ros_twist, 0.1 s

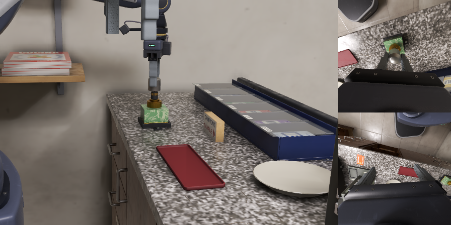R 305 -267 309, 0 0 -100, 0 100 0, 110. L 621 202 129, 0 0 -100, 63 78 0, 34. Camera 10 -859 348, 51 82 -25, 85 -52 3

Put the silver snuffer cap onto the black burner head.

right_twist: {linear: {x: 0.000, y: 0.000, z: 0.000}, angular: {x: 0.00, y: 0.00, z: 0.00}}
right_gripper: {position: 0.110}
left_twist: {linear: {x: -0.002, y: -0.002, z: -0.064}, angular: {x: 0.00, y: 0.00, z: 0.00}}
left_gripper: {position: 0.001}
